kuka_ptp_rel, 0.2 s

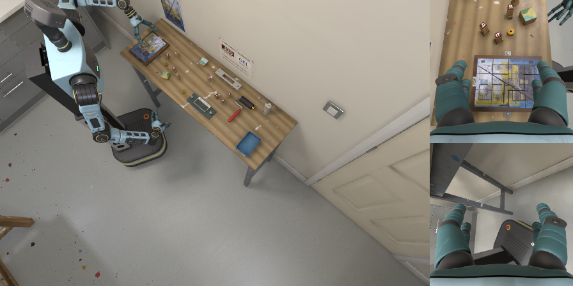R joints -20 12 5 72 85 -62 27, 301 -174 692, 33 78 -54, 36 -63 -69, 112, tips 19 -66 131, 19 66 131, -19 66 131, -19 -66 131. L joints -27 70 9 115 97 -53 35, 407 292 946, 29 -56 -78, -89 -46 0, 112, tips 19 66 131, 19 -65 131, -19 -66 131, -19 66 131. Torso joints 785. Base. Camera 468 -1014 2324, 6 32 -95, 94 -34 -5

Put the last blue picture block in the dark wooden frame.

L: PTP_REL {A1 -5.46, A2 -3.45, A3 9.65, A4 3.52, A5 -0.47, A6 -5.12, A7 1.15}
L: GRIP(111.6)
